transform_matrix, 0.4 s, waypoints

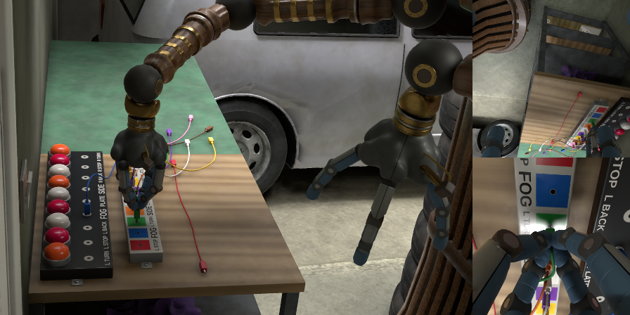R 736 -130 85, 1 0 -100, 74 -67 1, 0, tips 0 -10 179, 10 1 180, 0 9 180, -10 0 180. L 394 368 322, 5 -20 -98, 53 83 -15, 195, tips 0 110 179, 110 0 179, 0 -110 179, -110 0 179. Base. Camera 892 1336 885, -23 -88 -42, -97 21 10
right matrix: 0.670 0.743 0.006 0.736 0.743 -0.670 -0.001 -0.130 0.003 0.005 -1.000 0.085; gripper: 0.000; thumb: 0.000 -0.010 0.179; index: 0.010 0.001 0.180; middle: 0.000 0.009 0.180; ring: -0.010 0.000 0.180
left matrix: -0.846 0.531 0.047 0.394 0.512 0.835 -0.203 0.368 -0.148 -0.148 -0.978 0.322; gripper: 0.195; thumb: 0.000 0.110 0.179; index: 0.110 0.000 0.179; middle: 0.000 -0.110 0.179; ring: -0.110 0.000 0.179
base: 0.000 0.000 0.000

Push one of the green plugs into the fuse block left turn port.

right matrix: 0.670 0.742 0.001 0.736 0.742 -0.670 -0.003 -0.132 -0.001 0.003 -1.000 0.079; thumb: 0.000 0.001 0.173; index: -0.009 0.000 0.169; middle: 0.000 -0.010 0.169; ring: 0.009 0.000 0.169
left matrix: -0.846 0.531 0.052 0.395 0.513 0.835 -0.199 0.367 -0.149 -0.141 -0.979 0.322
